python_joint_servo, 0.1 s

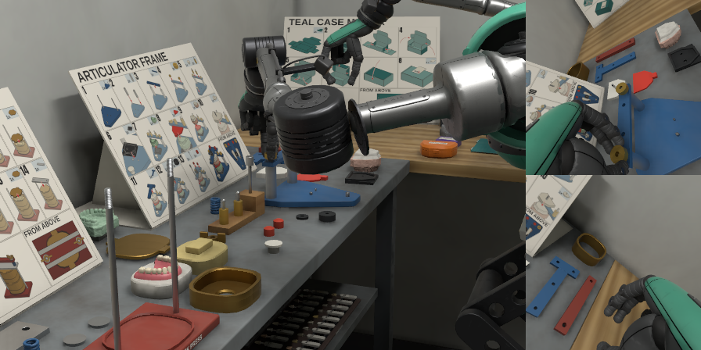R joints 124 88 -103 106 81 -65 20, 521 -428 175, 1 -1 -100, 100 -1 1, 30, tips 15 24 124, 24 69 125, 6 70 125, -10 40 66, -22 39 59. L joints 85 29 -71 94 79 -65 -4, 531 -31 102, 0 0 -100, -42 91 0, 15, tips 16 -31 124, 23 -62 125, 6 -60 125, -11 -43 56, -22 -42 51. Torso joints 203. Base. Camera -33 1378 479, 37 -89 -27, -93 -38 -1
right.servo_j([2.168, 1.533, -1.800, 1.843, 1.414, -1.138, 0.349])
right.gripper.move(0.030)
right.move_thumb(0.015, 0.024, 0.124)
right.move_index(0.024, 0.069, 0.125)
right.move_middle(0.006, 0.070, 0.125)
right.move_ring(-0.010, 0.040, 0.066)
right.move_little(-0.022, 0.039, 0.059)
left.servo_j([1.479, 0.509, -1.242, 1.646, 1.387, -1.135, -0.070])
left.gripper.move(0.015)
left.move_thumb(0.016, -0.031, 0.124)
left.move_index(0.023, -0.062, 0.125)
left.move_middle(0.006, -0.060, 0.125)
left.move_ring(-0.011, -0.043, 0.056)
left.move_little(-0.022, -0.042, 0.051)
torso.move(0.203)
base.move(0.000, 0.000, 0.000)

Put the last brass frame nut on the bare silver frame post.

right.servo_j([2.168, 1.533, -1.800, 1.841, 1.415, -1.137, 0.347])
right.gripper.move(0.031)
right.move_ring(-0.010, 0.041, 0.065)
right.move_little(-0.021, 0.039, 0.059)
left.servo_j([1.470, 0.413, -1.188, 1.429, 1.650, -1.266, -0.642])
left.gripper.move(0.000)
left.move_thumb(0.016, -0.042, 0.121)
left.move_index(0.022, -0.054, 0.123)
left.move_middle(0.006, -0.056, 0.123)
